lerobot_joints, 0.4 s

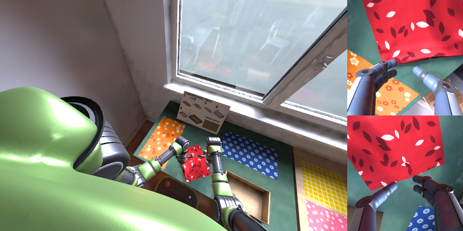R joints -22 5 77 -4 -114 -7, 418 -91 69, 11 6 -99, 87 47 13, 32, tips 0 -25 146, 12 24 147, -12 24 147. L joints -23 -10 93 25 -103 52, 324 86 68, 11 7 -99, -87 -47 -13, 33, tips 0 25 145, 12 -24 146, -12 -24 147. Torso joints 775. Base. Camera 97 32 1010, 50 25 -83, 45 -89 0
{"right_j1.pos": -21.8, "right_j2.pos": 4.8, "right_j3.pos": 76.9, "right_j4.pos": -3.6, "right_j5.pos": -114.0, "right_j6.pos": -6.9, "right_grip.pos": 26, "right_thumb_x.pos": 0.0, "right_thumb_y.pos": -25.3, "right_thumb_z.pos": 145.8, "right_index_x.pos": 11.5, "right_index_y.pos": 23.9, "right_index_z.pos": 147.0, "right_middle_x.pos": -11.5, "right_middle_y.pos": 24.2, "right_middle_z.pos": 146.6, "left_j1.pos": -22.6, "left_j2.pos": -10.5, "left_j3.pos": 92.9, "left_j4.pos": 25.1, "left_j5.pos": -103.3, "left_j6.pos": 52.2, "left_grip.pos": 26, "left_thumb_x.pos": 0.0, "left_thumb_y.pos": 25.4, "left_thumb_z.pos": 145.2, "left_index_x.pos": 11.5, "left_index_y.pos": -24.4, "left_index_z.pos": 146.4, "left_middle_x.pos": -11.5, "left_middle_y.pos": -24.3, "left_middle_z.pos": 146.6, "t1.pos": 775.4, "forward.pos": 0.0, "left.pos": 0.0, "turn_left.pos": 0.0}

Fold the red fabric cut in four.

{"right_j1.pos": -21.9, "right_j2.pos": 5.7, "right_j3.pos": 75.8, "right_j4.pos": -5.2, "right_j5.pos": -113.9, "right_j6.pos": -9.3, "right_grip.pos": 25, "right_thumb_x.pos": 0.0, "right_thumb_y.pos": -25.2, "right_thumb_z.pos": 145.8, "right_index_x.pos": 11.5, "right_index_y.pos": 23.6, "right_index_z.pos": 146.9, "right_middle_x.pos": -11.5, "right_middle_y.pos": 24.5, "right_middle_z.pos": 147.1, "left_j1.pos": -22.6, "left_j2.pos": -10.6, "left_j3.pos": 92.8, "left_j4.pos": 26.6, "left_j5.pos": -102.0, "left_j6.pos": 54.0, "left_grip.pos": 26, "left_thumb_x.pos": 0.0, "left_thumb_y.pos": 26.0, "left_thumb_z.pos": 145.2, "left_index_x.pos": 11.5, "left_index_y.pos": -24.2, "left_index_z.pos": 146.4, "left_middle_x.pos": -11.5, "left_middle_y.pos": -24.1, "left_middle_z.pos": 146.7, "t1.pos": 775.4, "forward.pos": -0.1, "left.pos": -0.1, "turn_left.pos": 0.0}
